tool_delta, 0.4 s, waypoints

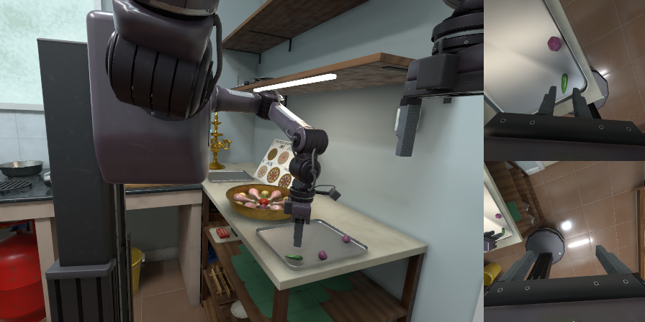R 255 36 296, 0 100 0, 16 0 -99, 110. L 176 341 636, 0 100 0, -21 0 -98, 28. Base. Camera 410, 1 19 98, 100 -5 0

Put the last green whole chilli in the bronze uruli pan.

R500500500 L501500539500500499500 B500500500
